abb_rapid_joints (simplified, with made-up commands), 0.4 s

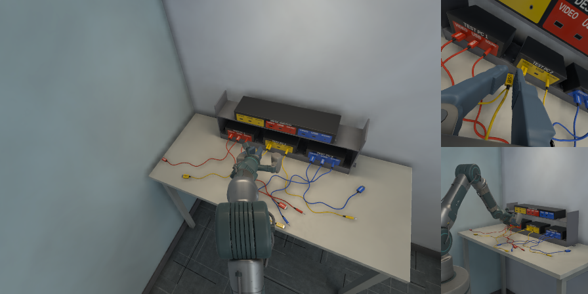R joints -22 39 99 -134 23 -41, 774 225 107, 86 5 -50, 12 -99 11, 14. Torso joints 26. Base. Camera 151 27 945, 54 34 -77, 38 -91 -13
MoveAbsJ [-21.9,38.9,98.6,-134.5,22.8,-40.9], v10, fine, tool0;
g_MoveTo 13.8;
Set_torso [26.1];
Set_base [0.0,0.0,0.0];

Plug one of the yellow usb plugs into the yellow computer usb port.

MoveAbsJ [-18.2,44.8,100.6,-145.3,38.5,-21.6], v200, fine, tool0;
g_MoveTo 0.0;
Set_base [0.1,-0.1,0.0];
